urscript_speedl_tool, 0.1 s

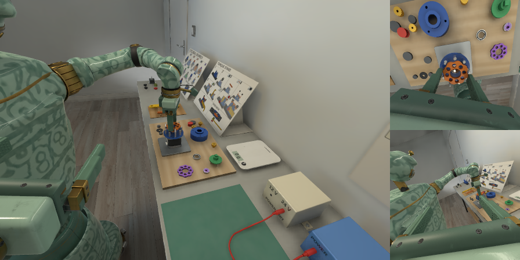R -189 166 186, -11 8 99, 99 13 10, 110. L -74 375 611, 1 100 -1, -8 0 -100, 58. Camera 1322, 3 55 84, 100 -5 0

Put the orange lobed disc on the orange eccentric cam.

speedl(in_tool([0.000, 0.000, 0.000, 0.00, 0.00, 0.00]), a=5) # right
rq_move(0) # right
speedl(in_tool([0.000, 0.001, 0.011, 0.08, 0.04, 0.00]), a=5) # left
rq_move(145) # left
